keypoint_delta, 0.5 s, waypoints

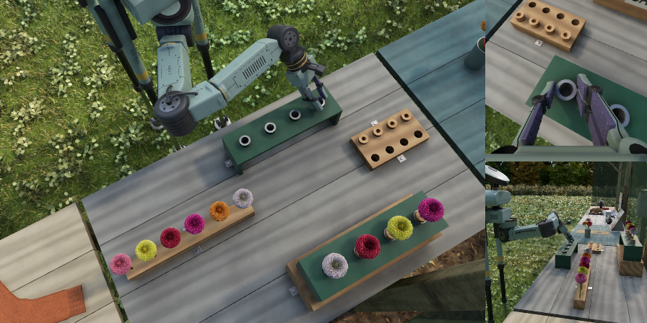R 185 1084 630, 48 81 -34, -57 0 -82, 36. Base. Camera 1212, -5 93 36, 100 5 0

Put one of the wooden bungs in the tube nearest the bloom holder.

R504476499503500504496500494
